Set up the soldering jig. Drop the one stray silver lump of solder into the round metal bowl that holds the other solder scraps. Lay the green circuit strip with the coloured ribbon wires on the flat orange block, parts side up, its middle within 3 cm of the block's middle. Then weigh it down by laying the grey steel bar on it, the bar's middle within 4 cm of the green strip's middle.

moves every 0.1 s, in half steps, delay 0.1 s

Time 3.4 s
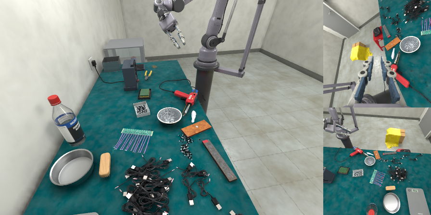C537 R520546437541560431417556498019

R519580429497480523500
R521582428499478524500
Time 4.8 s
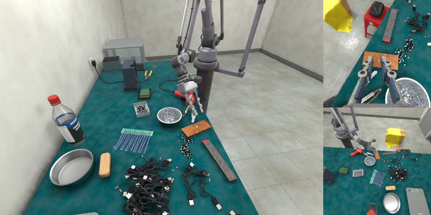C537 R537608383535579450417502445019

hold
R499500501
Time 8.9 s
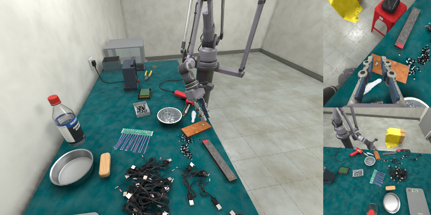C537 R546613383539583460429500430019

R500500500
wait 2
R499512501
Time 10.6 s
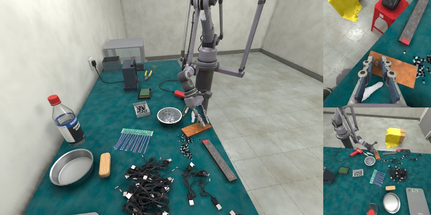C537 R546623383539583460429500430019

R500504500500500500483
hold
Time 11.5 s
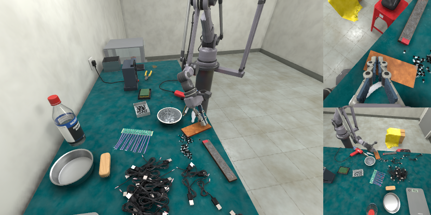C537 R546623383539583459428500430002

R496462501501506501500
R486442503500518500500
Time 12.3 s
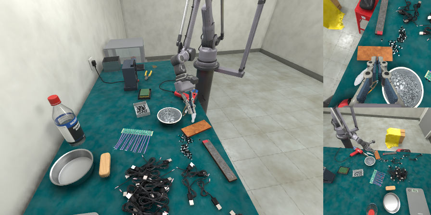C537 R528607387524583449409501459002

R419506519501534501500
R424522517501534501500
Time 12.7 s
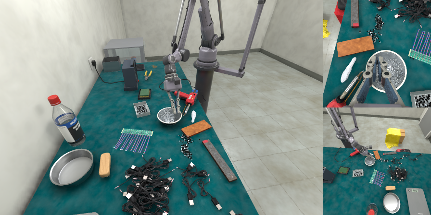C537 R511611391509583445401500483002

R473544507501522501500
R489528503501512501500
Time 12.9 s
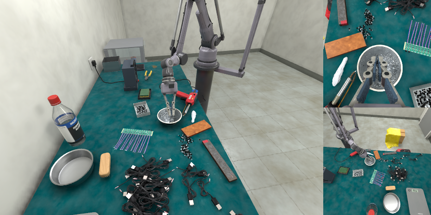C537 R506616392504583444400500493002

hold
hold
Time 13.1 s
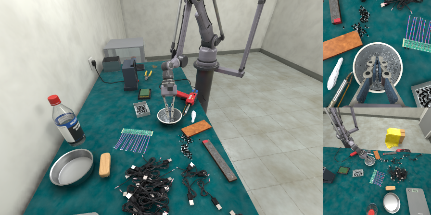C537 R505618393502583444400500497002

hold
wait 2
R500500500500500500532
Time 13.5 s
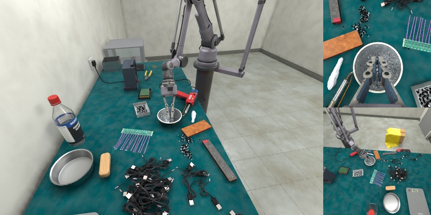C537 R505618392502583444400500497002

hold
hold
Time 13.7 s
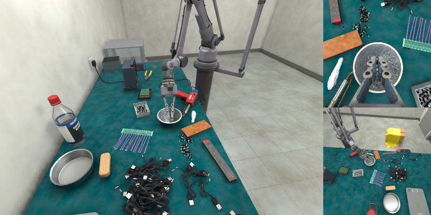C537 R505618392502583444400500497008

hold
hold
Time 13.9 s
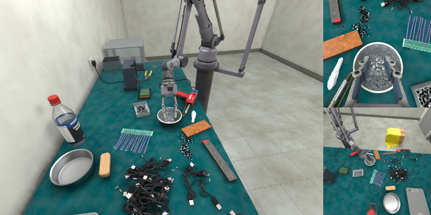C537 R505618392502583444400500497038

hold
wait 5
R493480496500508500500
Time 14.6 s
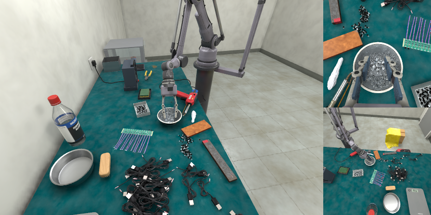C537 R505618392502583444400500497038

R484462493500516500500
R482464493500526500500
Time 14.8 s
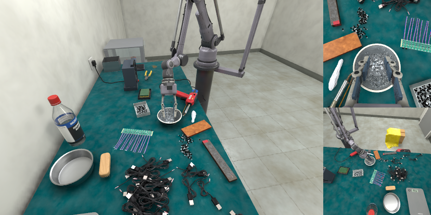C537 R504615392500583444400500501038

R479474490500534500500
R476482487500536500500
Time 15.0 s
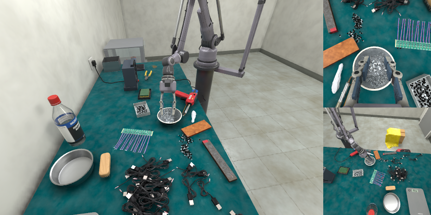C537 R502611391494583445401500512038

R473486487499536501500
R470488487499538501500
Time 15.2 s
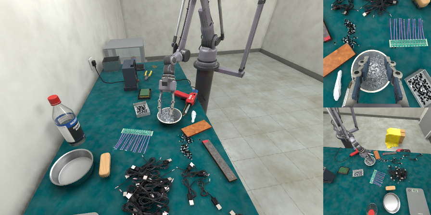C537 R498609389484583447404500529038

R470492487500538500500
R469496486500536500500
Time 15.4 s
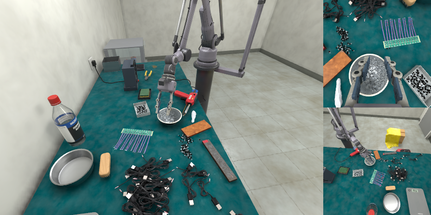C537 R496608388478583449408500539038

R469498486500536500500
R469500486500538500500
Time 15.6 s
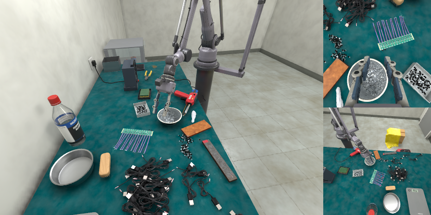C537 R492608387472583452414500551038

R469500486499538501500
R469500486499536501500
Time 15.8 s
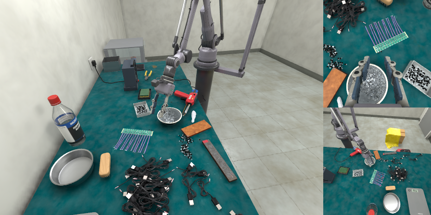C537 R488608385463583458425500566038

R469502486500536500500
R470502487500536500500
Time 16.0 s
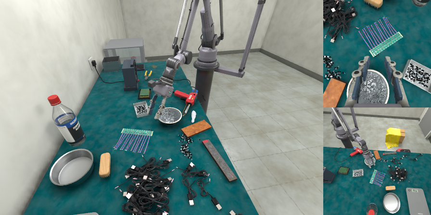C537 R486608383459583462432500573038

R470502487500538500500
R470504487500538500500
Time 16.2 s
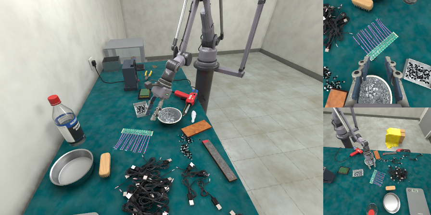C537 R482608382454583468443500582038

R469506486500536500500
R469506486500536500500
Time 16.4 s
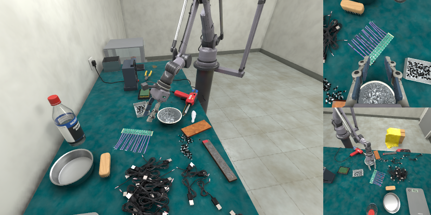C537 R479609381450583475455500589038

R470508487500538500500
R470510487500538500500
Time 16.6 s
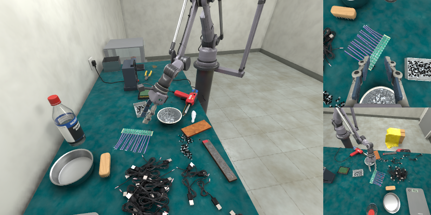C537 R475609379447583482468500595038

R472512486500536500500
R473516487500536500500
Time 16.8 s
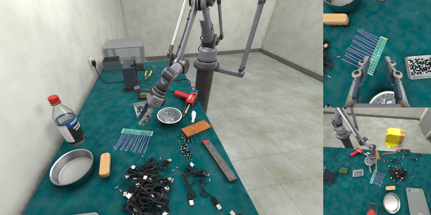C537 R472611378445583490482500598038

R474518489499536501500
R474520489499536501500
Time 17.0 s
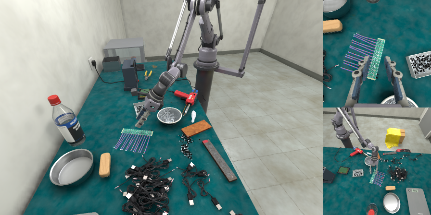C537 R469612376445583498496500600038

R479522490500534500500
R489514494500520500500
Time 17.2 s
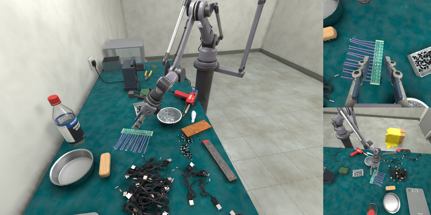C537 R466615375445583505510500599038

R497504497500506500500
hold
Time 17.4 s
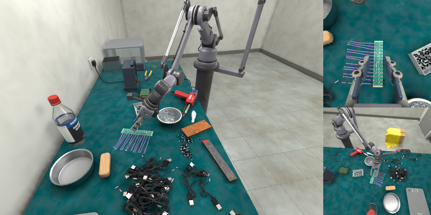C537 R466616375445583509516500599038

hold
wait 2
R501520504
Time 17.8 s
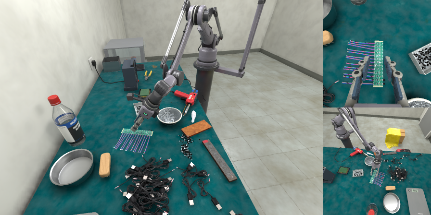C537 R466616375445583509516500599038

R503538506500502500500
R503538506
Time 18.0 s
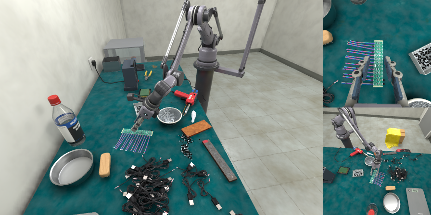C537 R466619375445583509516500599038

R503530503
R501522501
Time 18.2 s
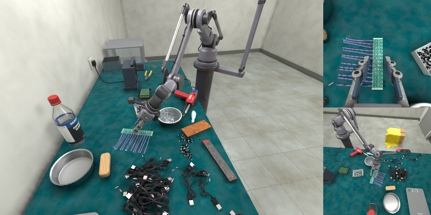C537 R466622376445583509517500599038

R500518500
hold
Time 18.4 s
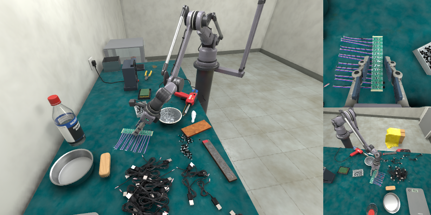C537 R466625376445583509517500599038

hold
hold
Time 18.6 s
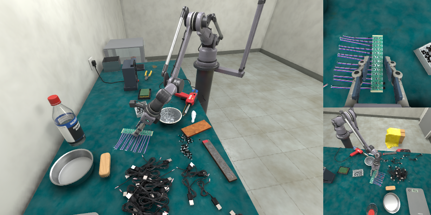C537 R466625376445583509517500599038

R500504500500500500490
R500504500500500500490
R500504500500500500490
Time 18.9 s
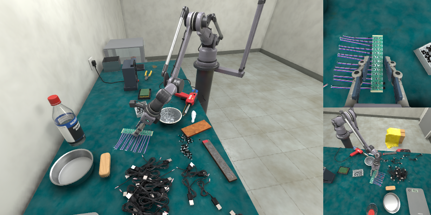C537 R466625376445583509517500599038

R499504501500500500495
hold
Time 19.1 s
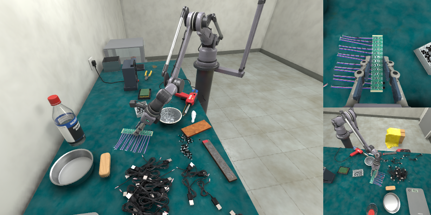C537 R466625376445583509517500599030

hold
hold
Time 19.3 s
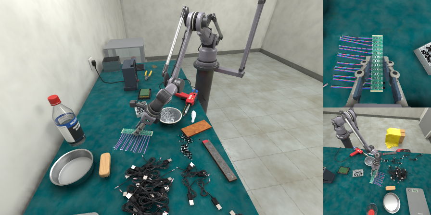C537 R466625376444583509517500599029

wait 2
R497500500
R497496500
R500486500
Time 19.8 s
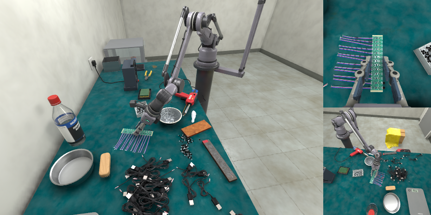C537 R466625376445583509517500599029

R500476500
R500462500
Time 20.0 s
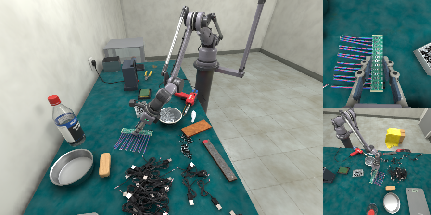C537 R466624376445583509517500599029

R500452500
R500468500
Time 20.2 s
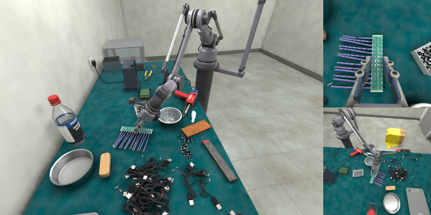C537 R466620376445583509517500599028

R500488500500500500500
hold
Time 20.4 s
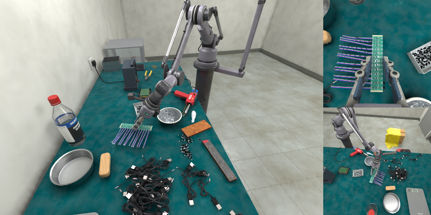C537 R466616376445583509517500599028

hold
hold
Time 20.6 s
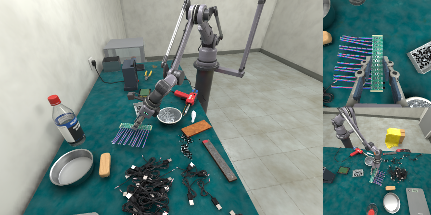C537 R466616376445583509517500599028

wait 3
R516480501500498500500
R537458503500494500500
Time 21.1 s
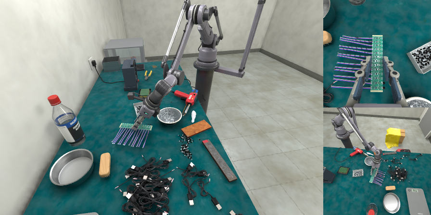C537 R466615376445583509517500599028

R566454504500486500500
R586460507500478500500
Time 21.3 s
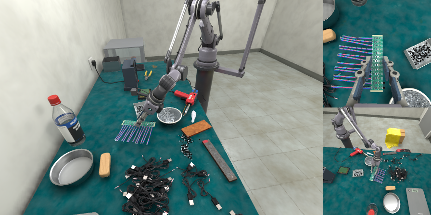C537 R472610376445583507513500599028

R600474507500474500500
R605490508500474500500
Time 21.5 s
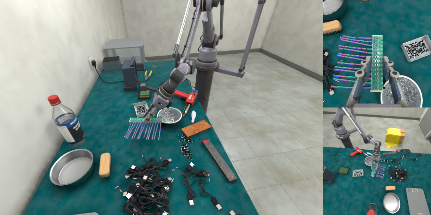C537 R482606377444583502504500600028

R608498508500474500500
R606500507501474499500
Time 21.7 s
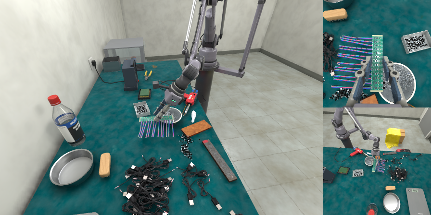C537 R497605378444583495491500600028

R606500507501474499500
R608500508501474499500
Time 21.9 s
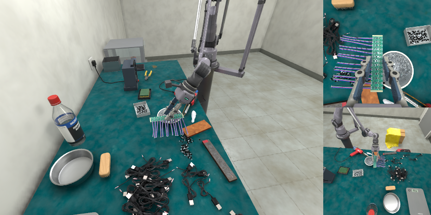C537 R506605378445583491483500599028

R605502508500474500500
R602508508500474500500
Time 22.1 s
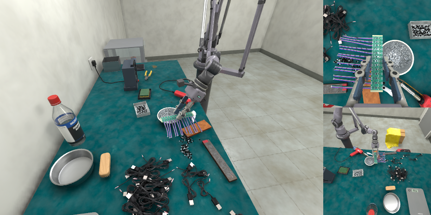C537 R518605379446583485473500596028

R589532507500480497500
R569556504500488497500
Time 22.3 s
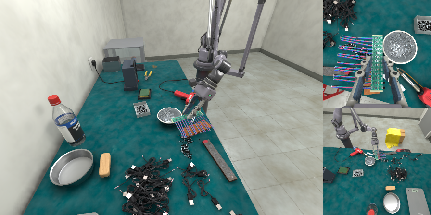C537 R529607380447582480464500593028

R538564501
R511562500
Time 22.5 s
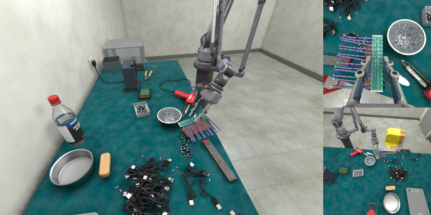C537 R536614381448583478461500592028

R500548500
R500530500
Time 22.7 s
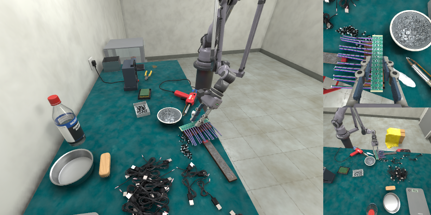C537 R536621381448583478461500592028

R500514500
hold
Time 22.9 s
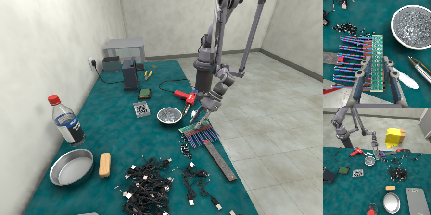C537 R536623381449583478461500592028

hold
hold
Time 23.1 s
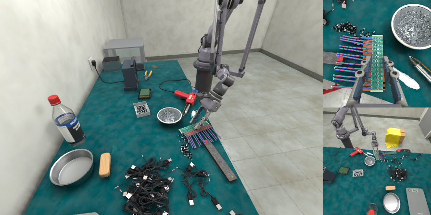C537 R536623381449583478461500592028

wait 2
R500500500
hold
R500500500500500500510
